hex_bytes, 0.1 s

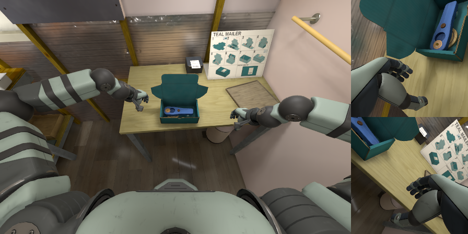R 280 521 293, -2 100 -9, -1 9 100, 55, tips 13 5 104, 17 73 105, 4 74 105, -10 74 102. L -172 522 398, -13 99 -4, -44 -9 -89, 54, tips 12 -6 104, 18 -73 105, 4 -73 105, -10 -73 102. Base. Head 0 58. Camera 1521, 0 85 53, 100 0 0

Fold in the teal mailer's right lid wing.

82E8B67FD7E98CA80939E8008008008008008008008008008008008009067A381183087C7C09008017D380080082780080082980080082C800800800800800800
